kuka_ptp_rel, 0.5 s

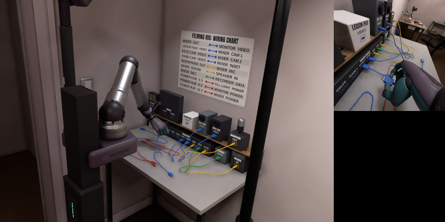R joints -39 61 -7 87 -47 50 171, 564 167 91, 39 2 -92, -2 -100 -3, 6, tips 21 32 107, 18 62 108, 6 45 63, -10 42 56, -21 39 54. Torso joints 786. Base. Camera -591 -1021 858, 66 67 -34, 72 -69 5

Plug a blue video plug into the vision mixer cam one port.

PTP_REL {A1 0.05, A2 10.21, A3 -6.02, A4 -13.78, A5 9.21, A6 -1.33, A7 -8.63}
GRIP(0.0)
